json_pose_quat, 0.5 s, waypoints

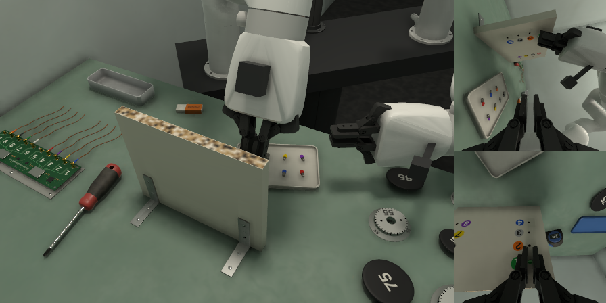R 642 -387 979, 36 -27 -89, 66 75 4, 7. L 593 -218 917, -21 -98 0, -17 3 98, 10. Camera 997 -475 1339, -70 10 -71, 20 98 -6
{"right": {"position": [0.642, -0.387, 0.979], "rotation": [0.224, 0.347, 0.908, -0.064], "gripper": 0.007}, "left": {"position": [0.593, -0.218, 0.917], "rotation": [0.706, 0.695, -0.137, -0.015], "gripper": 0.010}}

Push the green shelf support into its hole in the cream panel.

{"right": {"position": [0.646, -0.392, 0.979], "rotation": [0.225, 0.347, 0.908, -0.064], "gripper": 0.000}}
